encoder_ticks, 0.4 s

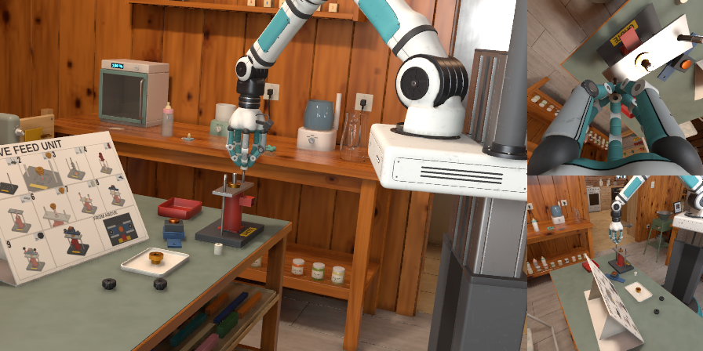R joints 43 40 97 0 43 -28, 470 -386 198, 0 0 -100, 96 -27 0, 14, tips 0 -14 147, 13 -5 146, 8 13 147, -8 13 147, -13 -5 146. Torso joints 810. Camera 313 1421 565, 6 -97 -22, -99 -7 8
2542,2507,3151,2049,2532,1731,14,0,-14,147,13,-5,146,8,13,147,-8,13,147,-13,-5,146,810

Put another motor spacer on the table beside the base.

2564,2482,3155,2049,2554,1708,0,0,4,137,-6,2,132,-5,-9,131,5,-8,131,9,3,131,810
